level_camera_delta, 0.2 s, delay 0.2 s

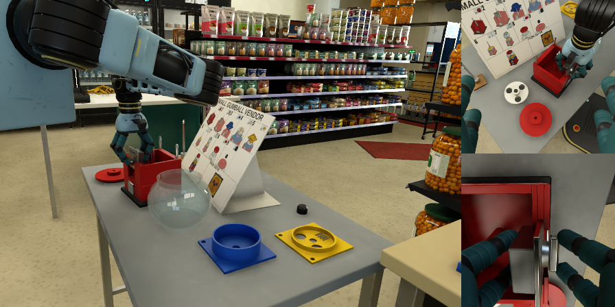R -269 307 921, 2 100 -1, -80 1 -60, 34, tips 19 -25 131, 19 25 130, -19 25 131, -19 -25 131. L -442 44 1083, 75 63 -19, -25 0 -97, 112, tips 19 66 131, 19 -66 131, -19 -66 131, -19 66 131. Base. Camera 432, 1 30 96, 100 -3 0

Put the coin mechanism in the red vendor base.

R500507500500500500485t500516496i500472488m500474490r500524492 L500500500r500500500 B500500500
